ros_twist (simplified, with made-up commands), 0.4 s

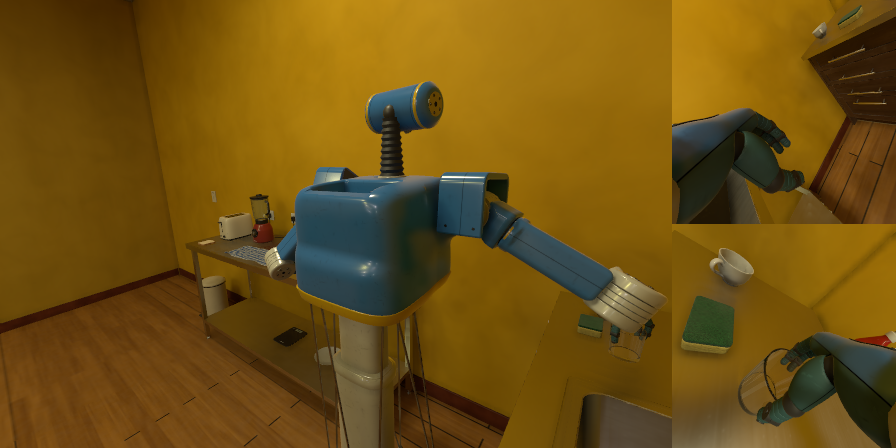R 476 -545 68, 1 0 -100, 78 -62 1, 71, tips 15 3 126, 21 91 126, 4 88 125. L 370 241 79, 15 -7 -99, -89 41 -17, 40, tips 15 -19 125, 21 -74 125, 4 -74 126. Base. Camera -717 -481 656, 72 66 -22, 66 -74 -6

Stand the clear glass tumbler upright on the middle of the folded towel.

right_twist: {linear: {x: -0.002, y: 0.002, z: 0.044}, angular: {x: 0.00, y: 0.00, z: 0.00}}
right_gripper: {position: 0.055}
right_thumb: {thumb_x: 0.000, thumb_y: 0.000, thumb_z: 0.000}
right_index: {index_x: 0.000, index_y: 0.000, index_z: 0.000}
right_middle: {middle_x: 0.000, middle_y: 0.000, middle_z: 0.000}
left_twist: {linear: {x: 0.000, y: 0.000, z: 0.000}, angular: {x: 0.00, y: 0.00, z: 0.00}}
left_gripper: {position: 0.040}
left_thumb: {thumb_x: 0.000, thumb_y: 0.000, thumb_z: 0.000}
left_index: {index_x: 0.000, index_y: 0.000, index_z: 0.000}
left_middle: {middle_x: 0.000, middle_y: 0.000, middle_z: 0.000}
cmd_vel: {linear: {x: 0.000, y: 0.000}, angular: {z: 0.000}}
